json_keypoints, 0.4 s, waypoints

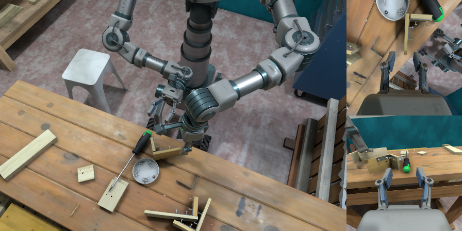R 536 1 792, 99 -13 3, -13 -99 -2, 60. L 637 123 849, 9 -15 -98, -85 -53 0, 45. Base. Camera 962 192 1574, -49 -16 -86, -33 94 2
{"right": {"points": [416.7, 16.3, 788.4, 540.8, 40.5, 792.8, 530.5, -38.8, 791.3]}, "left": {"points": [626.5, 140.8, 967.2, 609.2, 105.6, 849.1, 664.9, 139.9, 848.9]}, "base": [0.0, 0.0, 0.000]}

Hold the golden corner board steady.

{"right": {"points": [425.4, 16.9, 769.6, 549.8, 39.0, 774.1, 538.2, -40.2, 773.0]}, "left": {"points": [626.3, 140.4, 967.5, 609.0, 105.1, 849.5, 664.6, 139.5, 849.2]}, "base": [0.0, -0.1, 0.000]}
